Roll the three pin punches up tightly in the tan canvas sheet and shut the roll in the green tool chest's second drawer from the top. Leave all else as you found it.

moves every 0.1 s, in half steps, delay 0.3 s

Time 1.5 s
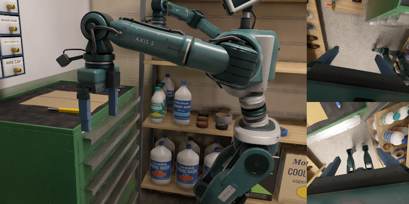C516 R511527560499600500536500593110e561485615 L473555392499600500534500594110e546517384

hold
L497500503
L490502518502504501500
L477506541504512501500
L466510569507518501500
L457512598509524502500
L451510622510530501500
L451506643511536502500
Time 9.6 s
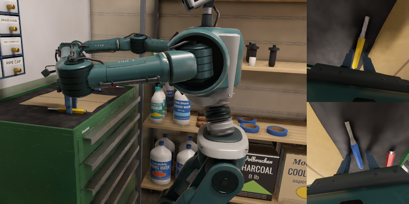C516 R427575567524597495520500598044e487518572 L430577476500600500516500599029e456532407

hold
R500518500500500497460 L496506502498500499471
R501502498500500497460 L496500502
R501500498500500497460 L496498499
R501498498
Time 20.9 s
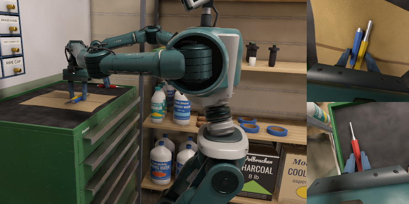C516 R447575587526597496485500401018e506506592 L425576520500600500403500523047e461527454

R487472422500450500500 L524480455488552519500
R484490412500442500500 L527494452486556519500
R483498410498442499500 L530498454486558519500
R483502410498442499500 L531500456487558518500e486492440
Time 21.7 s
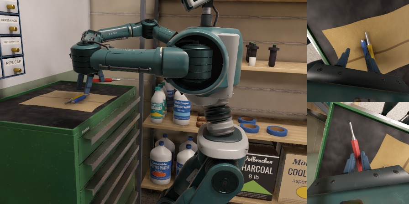C516 R443563561524596511543500410018e497499581 L434564505475597494437488577047e455521433

R483502410498442499500 L530498457486558519500
R483500410498444499500 L531498458487556518500
R481498409499444502500e472494444 L531496458488556519500
R483502408499442502500e473494439 L530498460488556519500
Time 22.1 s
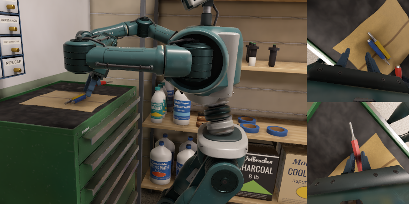C516 R440564542516597520577500436018e491498571 L441564496459591499476490597047e454519421

R487500427500454500500 L525498469490544515500
R494500465500478500500 L513500485
L504502498499504502500
hold
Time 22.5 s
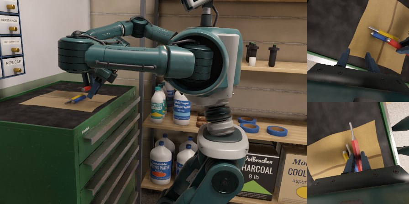C516 R437564523507597525596500473018e485498559 L447564488448585511518498598047e455517409

L500500500
R488500495
R464504490
R451512486
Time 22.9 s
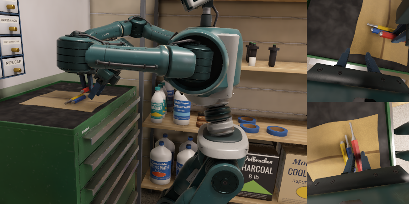C516 R436564521506597525597500478018e485498558 L448564487447584513522500597047e455517408

R457520489
R473524492
R489528498
R497522500
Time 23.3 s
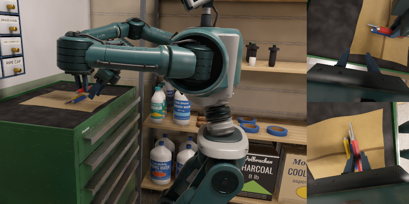C516 R429566518506597525597500477018e482502551 L448564487447584512522500598047e455517408

R500510500
hold
hold
hold
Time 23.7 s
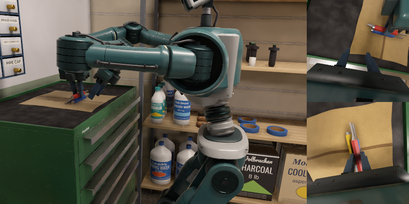C516 R426571518506597525597500478018e481505549 L448564487447584512522500598047e455517408

R500500500500500500512 L500500500500500500483
hold
hold
hold
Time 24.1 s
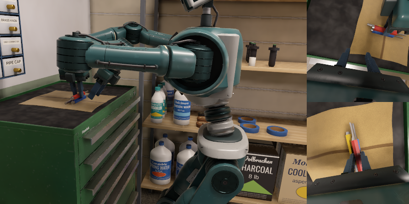C516 R426571518506597525597500478022e481505549 L448564487447584512522500598043e455517408

R500490500
R500468500500498500500
R502454507502484501500
R507454522503464503500
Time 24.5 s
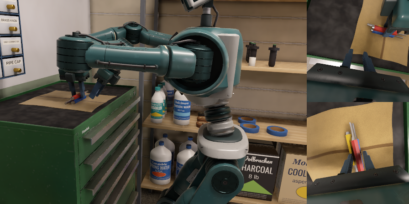C516 R426570518506597525597500478030e481505549 L448564487447584512522500598030e455517408

R514466539506448502500
R522482551506442502500
R526494558506440502500
R528498559506440502500
